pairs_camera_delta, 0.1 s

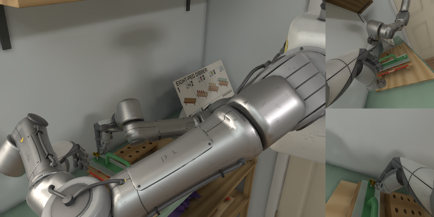R -223 147 1152, -21 89 42, -61 -45 65, 0, tips 17 42 134, 18 56 136, 7 48 68, -11 47 60. L -245 187 933, 19 72 66, -37 68 -64, 32, tips 15 -26 134, 25 -74 135, 7 -74 136, -11 -75 131. Camera 759, 2 -90 -44

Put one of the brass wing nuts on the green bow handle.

R: position x=+0 y=+5 z=+2 rotation rx=+0.0 ry=-0.1 rz=+0.0 thumb thumb_x=+0 thumb_y=+12 thumb_z=-4 index index_x=+2 index_y=-10 index_z=-4 middle middle_x=+0 middle_y=+0 middle_z=+0 ring ring_x=+0 ring_y=-1 ring_z=+0 | L: position x=+0 y=+0 z=+0 grip=-1 thumb thumb_x=+0 thumb_y=+0 thumb_z=+0 middle middle_x=+0 middle_y=+1 middle_z=+0 ring ring_x=+0 ring_y=+0 ring_z=+0
